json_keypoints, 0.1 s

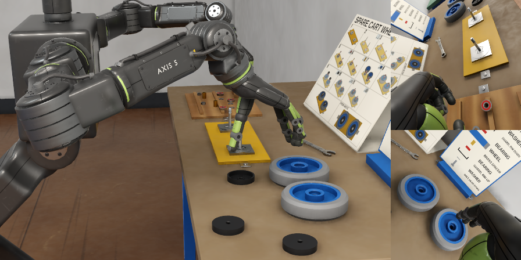R 417 -375 129, 0 -1 -100, 97 25 0, 96, tips 15 -12 123, 21 106 124, 4 106 125, -13 107 122, -28 104 102. L 460 282 66, 1 -2 -100, -37 93 -2, 14, tips 17 -26 107, 17 -67 108, 7 -44 74, -10 -40 66, -21 -39 60. Base. Camera 200 -1458 508, 8 95 -31, 100 -9 -2
{"right": {"points": [417.4, -374.0, 249.0, 361.1, -389.9, 129.2, 473.3, -360.3, 128.7], "thumb": [14.9, -12.0, 123.1], "index": [21.1, 105.7, 124.2], "middle": [3.9, 106.3, 125.3], "ring": [-12.5, 106.7, 121.6], "little": [-28.2, 104.4, 102.2]}, "left": {"points": [459.5, 283.9, 185.7, 454.1, 297.7, 65.4, 466.7, 266.0, 66.1], "thumb": [17.3, -26.3, 106.8], "index": [17.3, -67.0, 108.0], "middle": [6.5, -43.8, 73.9], "ring": [-9.6, -40.3, 65.8], "little": [-21.0, -38.8, 59.7]}, "base": [0.0, 0.0, 0.000]}

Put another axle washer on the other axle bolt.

{"right": {"points": [417.6, -374.2, 248.8, 361.2, -389.9, 129.1, 473.4, -360.4, 128.5]}, "left": {"points": [460.9, 298.2, 154.2, 455.2, 311.9, 33.8, 468.2, 280.1, 34.5], "thumb": [17.2, -26.3, 107.2], "index": [17.4, -67.0, 108.0], "middle": [6.6, -43.8, 73.6], "ring": [-9.6, -40.3, 65.7], "little": [-20.9, -39.3, 59.4]}, "base": [-0.1, 0.1, 0.000]}
